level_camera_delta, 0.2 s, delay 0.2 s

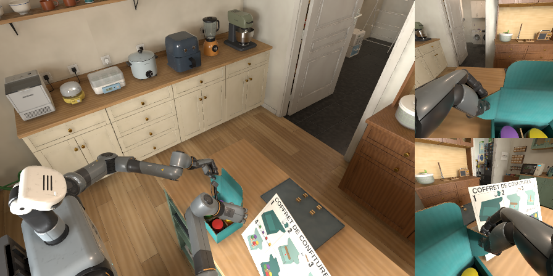R 93 971 606, 27 82 51, 89 -1 -46, 0, tips 17 41 122, 24 56 122, 6 55 126, -14 58 120. L -11 973 803, 48 82 -32, -56 0 -83, 0, tips 16 -38 123, 24 -51 125, 6 -53 123, -13 -52 121. Base. Camera 1162, -3 66 75, 100 5 0

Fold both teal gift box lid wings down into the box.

R505498498500484500500t500500500i500500500r500499500 L499500499500500500500t503477490i499514494m500504498r500506497 B500500500
